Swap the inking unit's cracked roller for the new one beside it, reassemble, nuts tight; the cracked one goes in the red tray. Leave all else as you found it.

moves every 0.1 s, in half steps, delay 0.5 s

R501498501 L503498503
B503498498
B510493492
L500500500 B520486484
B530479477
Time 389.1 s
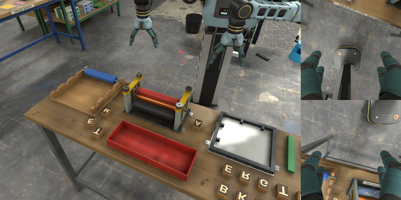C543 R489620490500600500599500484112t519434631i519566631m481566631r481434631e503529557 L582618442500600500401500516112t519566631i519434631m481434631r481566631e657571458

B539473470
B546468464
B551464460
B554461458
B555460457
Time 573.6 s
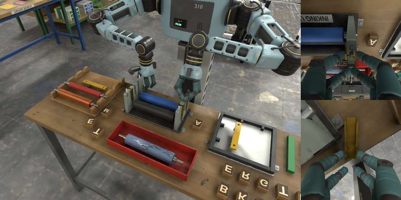C543 R492658448500600500450500587018t519482631i519517631m481514629r481486629e434595497 L532633397482591463589499455015t518516630i519484631m481495627r481506627e616590399

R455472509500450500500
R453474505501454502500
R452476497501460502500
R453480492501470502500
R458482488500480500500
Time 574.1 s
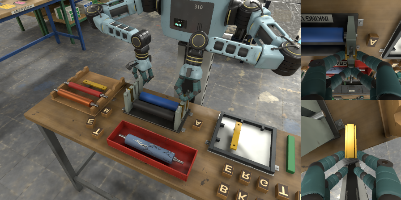C543 R487651451500600500430500572018t519482631i519516631m481514629r481486629e431590502 L532633397482591463589499455015t518516630i519484631m481495627r481506627e616590399

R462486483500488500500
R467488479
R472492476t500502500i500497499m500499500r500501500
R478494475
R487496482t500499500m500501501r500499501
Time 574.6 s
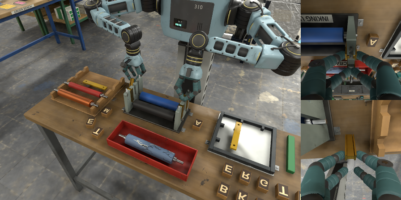C543 R477646451500600500412500548018t519482631i519517631m481514629r481486629e429585509 L532633397482591463589499455015t518516630i519484631m481495627r481506627e616590399

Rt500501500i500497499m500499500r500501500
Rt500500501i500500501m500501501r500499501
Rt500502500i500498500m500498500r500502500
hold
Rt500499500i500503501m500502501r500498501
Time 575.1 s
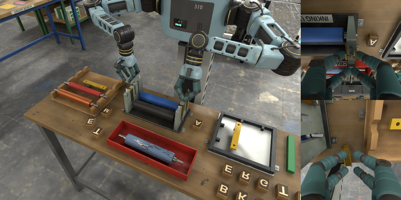C543 R471644446500600500410500545010t519486630i519512630m481513629r481487629e429584510 L532633397482591463589499455015t518516630i519484631m481495627r481506627e616590399

Rt500496501i500506501m500505501r500495501
Rt500492501i500511501m500509501r500491501
Rt500490501i500512501m500511501r500489501
Rt500492500i500510500
Rm500505500r500495500
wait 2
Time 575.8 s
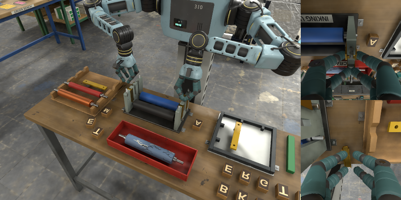C543 R470644446500600500411500545011t519485631i519512631m481514631r481486630e429584510 L532633397482591463589499455015t518516630i519484631m481495627r481506627e616590399

hold
hold
R500498500
R500492500
R501486502
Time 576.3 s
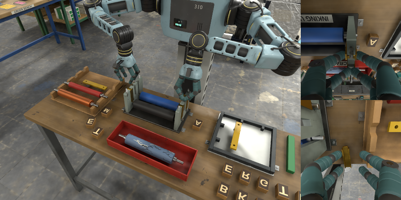C543 R470644446500600500411500545034t519475631i519525631m481525631r481475631e429584510 L532633397482591463589499455015t518516630i519484631m481495627r481506627e616590399

R501470502
R502460504
R506466508500498500500
R513484516
R522508534500494500500
R530522547500490500500
R539534559500488500500
R539540561500488500500
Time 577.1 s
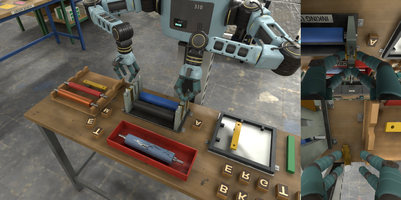C543 R470640445500600500411500545034t519475631i519525631m481525631r481475631e429583510 L532633397482591463589499455015t518516630i519484631m481495627r481506627e616590399

R533544548500490500500
R524544535
R513540518502496499500e499508503
R507532510
R502522504
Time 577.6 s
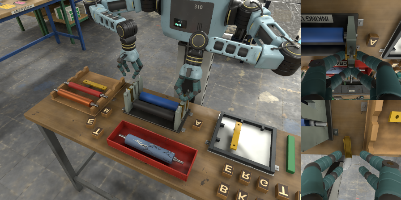C543 R474641452500600500408500540034t519475631i519525631m481525631r481475631e428583513 L532633397482591463589499455015t518516630i519484631m481495627r481506627e616590399

R501512502
hold
hold
hold
R499510498t500501500i500499500m500499500r500501500
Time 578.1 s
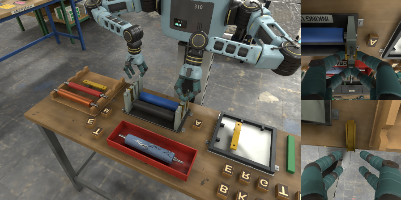C543 R479650459500600500407500536034t519475631i519525631m481525631r481475631e428586515 L532633397482591463589499455015t518516630i519484631m481495627r481506627e616590399

R498520496t500505499i500493499m500493499r500507499
R500528496t500501500i500499500m500499500r500501500
R501530497
R502528499498500501500
R501524502i500501500
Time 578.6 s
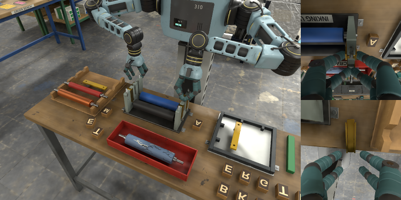C543 R479652459500600500406500535034t519475631i519525631m481525631r481475631e429586515 L532633397482591463589499455015t518516630i519484631m481495627r481506627e616590399

R501514502
R501508502
hold
hold
hold
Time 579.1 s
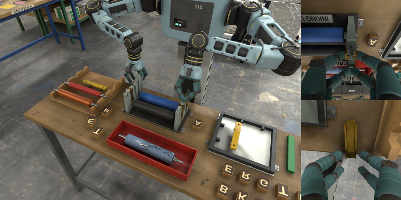C543 R479658459500600500406500535031t519476631i519523631m481523631r481477631e429588514 L532633397482591463589499455015t518516630i519484631m481495627r481506627e616590399

Rt500505500i500491500m500495500r500505500
hold
Rt500505500i500496500m500495500r500505500
Rt500505500i500496500m500495500r500505500
Rt500505500m500495500r500505500
Rt500503499i500496499m500497499r500503499
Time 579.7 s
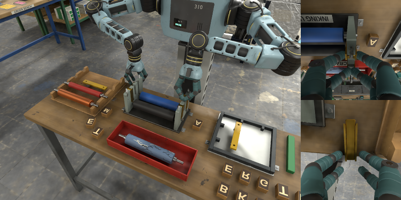C543 R479659459500600500406500535031t519476631i519523631m481523631r481477631e429589515 L532633397482591463589499455015t518516630i519484631m481495627r481506627e616590399

Rt500508497i500487495m500489496r500511496
Rt500513494i500478490m500481491r500519491
Rt500515493i500476488m500480490r500520490
Rt500516493i500475488m500485492r500515492 Lt500486495i500527486
R503498501t500515494m500487494r500513494
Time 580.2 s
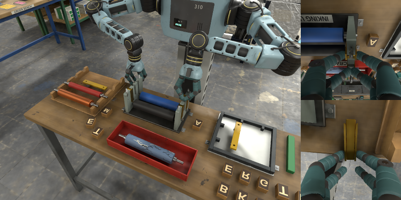C543 R479659459500600500406500535019t519482632i519517631m481516631r481484631e429589515 L532633397482591463589499455015t518516630i519484631m481495627r481506627e616590399

hold
hold
hold
R499496498
R497494495500502500500
